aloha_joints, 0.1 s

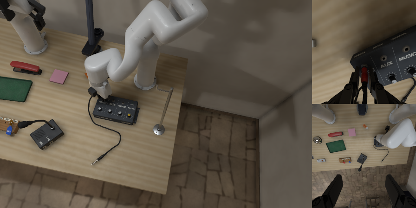R joints 55 18 -3 33 1 129 -127, 320 16 560, 0 0 -100, 0 100 0, 89. L joints 59 -29 -26 169 -19 39 -149, 265 170 81, 0 -1 -100, 35 94 0, 21. Camera 706 488 1078, -44 -5 -90, -29 95 9
[1.027, -0.510, -0.446, 2.955, -0.339, 0.675, -2.606, 0.24, 0.955, 0.315, -0.053, 0.572, 0.021, 2.255, -2.224, 1.00]

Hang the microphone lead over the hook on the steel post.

[1.024, -0.506, -0.449, 2.966, -0.342, 0.666, -2.605, 0.00, 0.955, 0.316, -0.053, 0.570, 0.021, 2.256, -2.224, 1.00]
